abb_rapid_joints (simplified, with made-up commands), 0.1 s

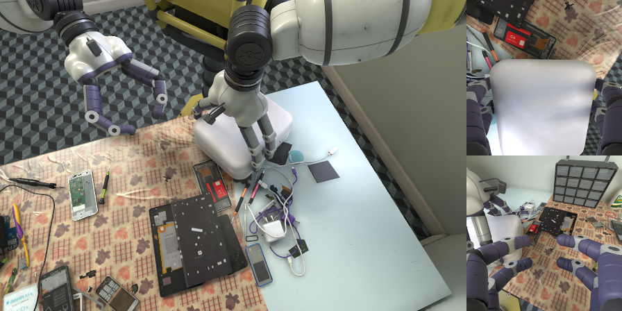R joints 91 25 -68 122 -105 59 -61, 568 167 175, 25 78 -57, 95 -31 0, 56, tips 29 -41 218, 29 40 219, -29 41 219, -29 -41 218. L joints -11 129 35 139 -56 69 -41, 421 350 74, 7 -3 -100, -21 -98 2, 202, tips 30 125 228, 29 -126 228, -29 -126 227, -29 126 227. Torso joints 346. Camera 742 528 720, -37 -19 -91, -53 85 3
T_ROB_R: MoveAbsJ [91.4,25.1,-68.3,121.8,-104.6,58.8,-61.0], v10, fine, tool0;
T_ROB_R: g_MoveTo 55.7;
T_ROB_R: Set_thumb [29.5,-41.1,218.4];
T_ROB_R: Set_index [29.5,40.2,218.7];
T_ROB_R: Set_middle [-29.5,41.4,218.7];
T_ROB_R: Set_ring [-29.5,-40.9,218.4];
T_ROB_L: MoveAbsJ [-10.7,128.5,35.0,139.2,-55.7,68.8,-41.2], v10, fine, tool0;
T_ROB_L: g_MoveTo 201.7;
T_ROB_L: Set_thumb [29.5,124.9,228.1];
T_ROB_L: Set_index [29.5,-125.8,227.6];
T_ROB_L: Set_middle [-29.5,-125.9,227.4];
T_ROB_L: Set_ring [-29.5,126.5,227.1];
Set_torso [345.7];

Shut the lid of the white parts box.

T_ROB_R: MoveAbsJ [91.4,25.1,-68.3,121.8,-104.7,58.8,-61.0], v10, fine, tool0;
T_ROB_R: g_MoveTo 55.9;
T_ROB_R: Set_thumb [29.5,-41.0,217.7];
T_ROB_R: Set_index [29.5,40.5,218.8];
T_ROB_R: Set_middle [-29.5,41.6,218.6];
T_ROB_R: Set_ring [-29.5,-40.9,218.3];
T_ROB_L: MoveAbsJ [-9.9,128.9,35.5,138.9,-55.1,69.7,-41.1], v40, fine, tool0;
T_ROB_L: Set_thumb [29.4,102.5,235.0];
T_ROB_L: Set_index [29.5,-87.5,239.2];
T_ROB_L: Set_middle [-29.5,-87.9,238.9];
T_ROB_L: Set_ring [-29.5,87.2,239.1];
